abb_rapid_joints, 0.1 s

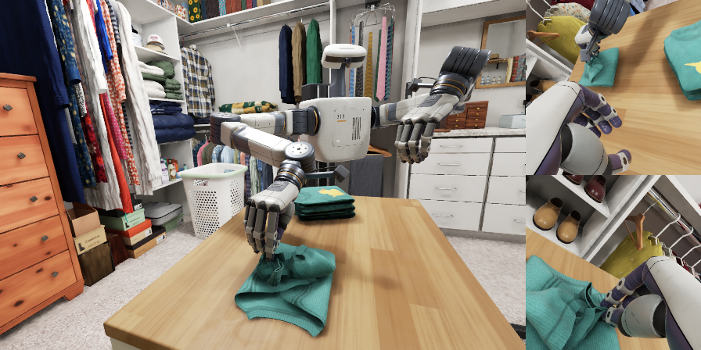R joints 89 72 -103 96 24 -73 97, 601 -562 52, 25 -33 -91, 55 -73 41, 0, tips 15 46 124, 22 57 127, 4 43 123, -12 47 122, -28 49 109. L joints 98 -5 -82 51 113 -70 -37, 574 -183 184, 0 0 -100, 3 100 0, 28, tips 15 -26 124, 21 -69 126, 4 -69 125, -12 -68 121, -28 -71 109. Torso joints 552. Base. Camera 964 -697 282, -92 33 -22, 35 94 -5
T_ROB_R: MoveAbsJ [89.1,71.9,-103.4,96.2,24.4,-72.5,96.9], vmax, fine, tool0;
T_ROB_R: g_MoveTo 0.0;
T_ROB_R: Set_thumb [14.6,45.9,124.2];
T_ROB_R: Set_index [22.2,57.2,127.2];
T_ROB_R: Set_middle [4.4,43.3,123.3];
T_ROB_R: Set_ring [-12.2,47.2,121.8];
T_ROB_R: Set_little [-27.8,49.0,109.3];
T_ROB_L: MoveAbsJ [97.7,-5.5,-81.9,50.6,112.7,-70.3,-36.6], vmax, fine, tool0;
T_ROB_L: g_MoveTo 28.1;
T_ROB_L: Set_thumb [15.4,-25.5,124.3];
T_ROB_L: Set_index [20.8,-68.6,125.5];
T_ROB_L: Set_middle [3.9,-68.7,125.3];
T_ROB_L: Set_ring [-12.4,-68.5,121.4];
T_ROB_L: Set_little [-27.6,-70.7,109.2];
Set_torso [552.3];
Set_base [0.0,0.0,0.0];

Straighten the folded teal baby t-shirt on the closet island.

T_ROB_R: MoveAbsJ [90.3,72.1,-102.4,94.4,28.5,-70.4,92.6], vmax, fine, tool0;
T_ROB_R: Set_thumb [21.8,88.1,96.4];
T_ROB_R: Set_index [18.7,26.5,111.7];
T_ROB_R: Set_middle [5.4,34.4,117.5];
T_ROB_R: Set_ring [-12.2,47.7,121.8];
T_ROB_R: Set_little [-27.8,48.9,109.3];
T_ROB_L: Set_thumb [15.3,-25.6,124.3];
T_ROB_L: Set_index [20.8,-69.2,125.6];
T_ROB_L: Set_ring [-12.4,-68.6,121.4];
T_ROB_L: Set_little [-27.6,-70.4,108.8];
